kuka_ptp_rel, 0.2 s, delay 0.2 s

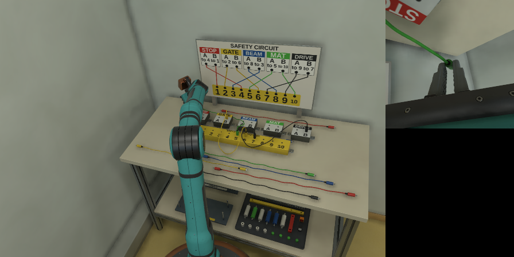R joints -20 13 97 44 38 -63, 821 376 117, 42 60 -68, -82 57 0, 13. Base. Camera -440 -353 1150, 66 38 -66, 39 -91 -14

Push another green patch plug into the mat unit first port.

PTP_REL {A1 2.67, A2 0.91, A3 -4.27, A4 -7.67, A5 11.34, A6 -0.41}
GRIP(0.0)
